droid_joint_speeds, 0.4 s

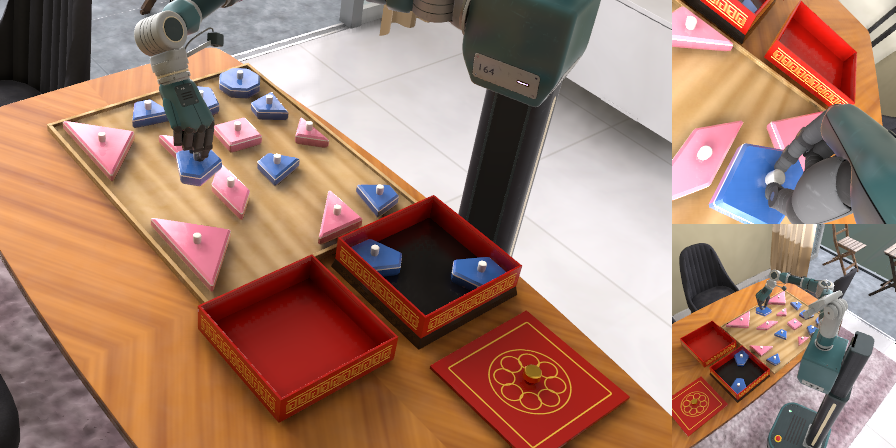R joints 82 74 -85 77 123 -72 -71, 519 -396 868, 0 -1 -100, 39 92 -1, 3, tips 15 34 123, 16 60 124, 7 44 63, -10 42 56, -22 42 51. Torso joints 593. Base. Camera 1622 486 1909, -68 -35 -65, -53 84 9

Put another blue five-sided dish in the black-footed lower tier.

[0.02, 0.16, -0.07, 0.91, -0.26, 0.41, 0.68, 1.00, 0.000, 0.000, 0.000, 0.000, 0.000, 0.000, 0.000, 0.000, 0.000, 0.000, 0.000, 0.000, 0.000, 0.000, 0.000, 0.001, 0.000, 0.000, 0.000]
